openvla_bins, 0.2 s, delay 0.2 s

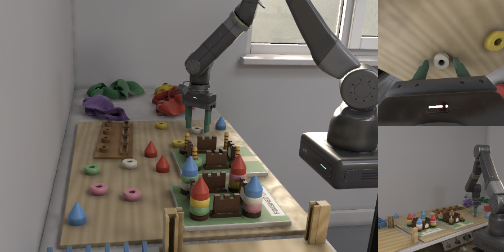R 29 2 1571, -4 95 31, -82 -21 53, 62. Base. Camera 1339, 4 -95 -31

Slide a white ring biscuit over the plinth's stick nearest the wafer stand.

128 128 129 128 128 128 145 128 128 128
